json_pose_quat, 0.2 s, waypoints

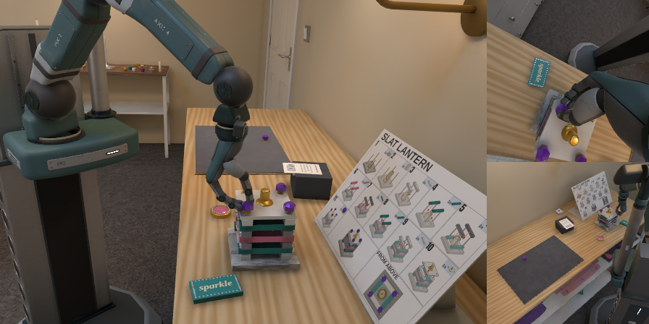R 577 194 159, 48 36 -80, -64 -48 -60, 12, tips 14 34 124, 21 61 126, 4 62 125. Base. Camera 1082 -293 545, -67 63 -39, 67 74 5
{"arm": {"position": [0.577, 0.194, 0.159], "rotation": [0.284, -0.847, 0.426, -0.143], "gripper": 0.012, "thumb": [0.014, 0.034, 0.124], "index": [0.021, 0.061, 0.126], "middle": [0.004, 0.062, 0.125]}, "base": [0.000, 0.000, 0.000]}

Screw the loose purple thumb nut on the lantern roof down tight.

{"arm": {"position": [0.577, 0.192, 0.160], "rotation": [0.288, -0.858, 0.403, -0.136], "gripper": 0.015, "thumb": [0.014, 0.032, 0.124], "index": [0.021, 0.063, 0.126], "middle": [0.004, 0.064, 0.125]}, "base": [0.000, 0.000, -0.001]}
